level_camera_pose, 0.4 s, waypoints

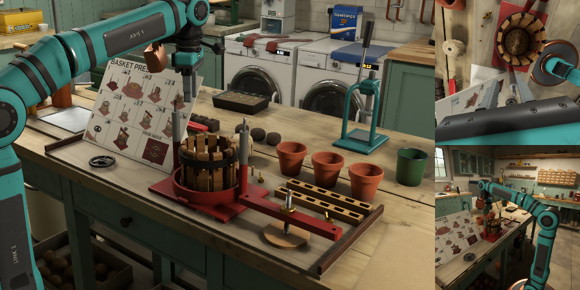R -71 392 1259, 0 100 -1, -22 -1 -98, 36. Camera 660, 0 39 92, 100 0 0
R482598565500600499478499402036

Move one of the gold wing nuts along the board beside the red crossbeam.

R511612564500600499436500423033
